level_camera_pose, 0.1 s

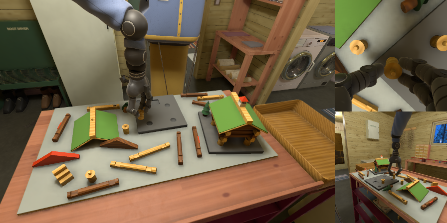R -100 511 590, 0 100 1, 51 -1 86, 22, tips 0 -22 177, 15 22 178, -15 23 178. Base. Camera 617, 3 65 76, 100 -5 0
R475628397500600501551499586022t500500500i500500500m500500500 B500500500

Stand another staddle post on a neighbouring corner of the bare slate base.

R483628397501600502550498586007t500506498i500494499m500496499
